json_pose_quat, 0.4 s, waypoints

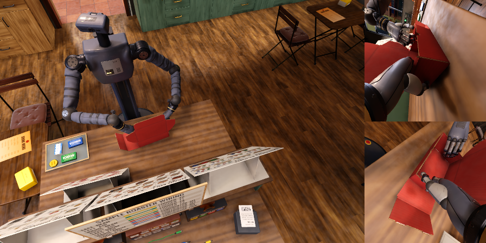R 488 -36 67, 10 -31 -95, -5 95 -32, 0, tips 64 95 79, 23 80 105, 5 84 111, -13 78 106, -32 69 91. L 476 246 27, 55 -9 -83, -10 98 -17, 10, tips 13 -37 121, 21 -62 124, 4 -63 124, -13 -64 121, -28 -65 109. Base. Camera 1353 106 1382, -54 17 -82, 31 95 -1
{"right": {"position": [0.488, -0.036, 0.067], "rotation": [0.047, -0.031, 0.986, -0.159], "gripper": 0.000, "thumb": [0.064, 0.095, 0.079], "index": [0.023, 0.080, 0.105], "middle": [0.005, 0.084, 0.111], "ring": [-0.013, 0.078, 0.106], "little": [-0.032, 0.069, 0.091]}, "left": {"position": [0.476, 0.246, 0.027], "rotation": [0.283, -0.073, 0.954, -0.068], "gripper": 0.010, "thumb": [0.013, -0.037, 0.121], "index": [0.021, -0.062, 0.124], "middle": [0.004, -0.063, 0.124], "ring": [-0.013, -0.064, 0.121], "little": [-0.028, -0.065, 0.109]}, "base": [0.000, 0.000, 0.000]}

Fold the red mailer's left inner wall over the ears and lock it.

{"right": {"position": [0.488, -0.037, 0.060], "rotation": [0.039, -0.035, 0.984, -0.173], "index": [0.023, 0.082, 0.105], "ring": [-0.013, 0.079, 0.107]}, "left": {"position": [0.479, 0.247, 0.021], "rotation": [0.280, -0.074, 0.955, -0.068], "gripper": 0.000, "thumb": [0.016, -0.040, 0.121], "index": [0.021, -0.059, 0.123], "middle": [0.004, -0.062, 0.124], "ring": [-0.012, -0.061, 0.121]}, "base": [0.000, 0.000, -0.001]}
